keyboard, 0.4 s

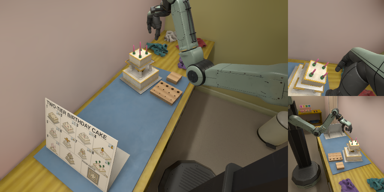R 51 363 793, -4 100 6, -43 -7 90, 39, tips 20 16 148, 20 96 150, 7 52 89, -13 48 80. Base. Camera 790, 0 75 66, 100 1 0

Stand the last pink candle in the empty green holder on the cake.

esc
